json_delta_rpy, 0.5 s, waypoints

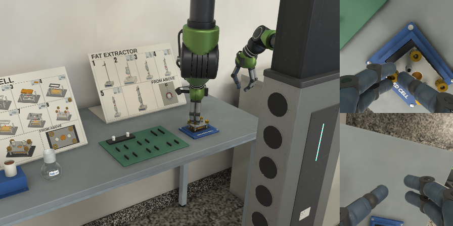R 389 -289 142, 0 0 -100, -95 -32 0, 20, tips 0 -19 146, 12 18 146, -12 18 146. L 366 -18 61, -5 4 -100, 68 -73 -6, 2, tips 0 9 145, 12 -9 147, -12 -11 147. Base. Camera -678 854 681, 75 -53 -40, -57 -82 2

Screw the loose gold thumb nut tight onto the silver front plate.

{"right": {"position": {"x": 0.1, "y": 0.0, "z": -0.1}, "thumb": {"thumb_x": 0.0, "thumb_y": -0.1, "thumb_z": 0.0}, "index": {"index_x": 0.0, "index_y": 0.7, "index_z": 0.5}, "middle": {"middle_x": 0.0, "middle_y": 0.1, "middle_z": 0.0}}, "left": {"position": {"x": -1.5, "y": -0.3, "z": -6.5}, "rotation": {"roll": 0.5, "pitch": 0.9, "yaw": -22.3}, "grip": 0.00, "thumb": {"thumb_x": 0.0, "thumb_y": -6.3, "thumb_z": -2.2}, "index": {"index_x": 0.0, "index_y": 4.5, "index_z": -1.5}, "middle": {"middle_x": 0.0, "middle_y": 6.3, "middle_z": -2.2}}}
